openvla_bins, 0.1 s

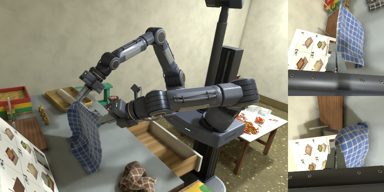R -293 12 909, -61 78 -13, 51 51 69, 2. L -150 89 733, -86 30 42, 52 52 68, 2. Base. Camera 1390, 7 -92 -39

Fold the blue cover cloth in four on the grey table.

134 135 135 129 128 127 0 133 134 136 129 128 127 1 128 128 128
